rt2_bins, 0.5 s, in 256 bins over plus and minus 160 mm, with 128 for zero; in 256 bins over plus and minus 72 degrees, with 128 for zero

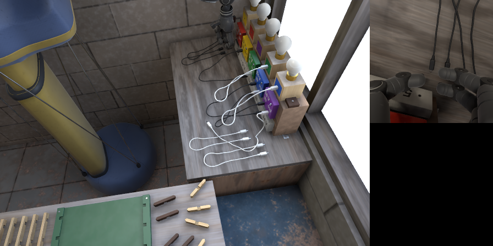R 827 -57 837, 0 0 -100, 1 100 0, 20, tips 0 -22 159, 15 21 160, -15 20 160. Camera 296 -1047 1683, 14 57 -81, 93 -36 -10

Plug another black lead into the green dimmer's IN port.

0 112 128 96 128 122 126 222 128 128 128 128 128 128 128 128 128
